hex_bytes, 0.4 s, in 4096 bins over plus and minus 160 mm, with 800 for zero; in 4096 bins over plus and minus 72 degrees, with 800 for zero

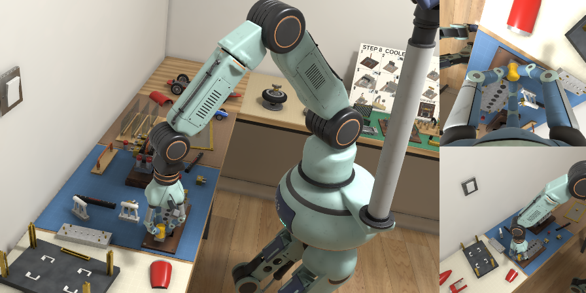R -44 774 845, 0 100 0, -99 0 15, 19, tips 0 -17 146, 16 8 146, -16 10 146. Base. Camera 851, 7 52 85, 99 -14 0

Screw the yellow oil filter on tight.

8028078017FE7FCBC3F758008008007F380C8007F47F7805800800800
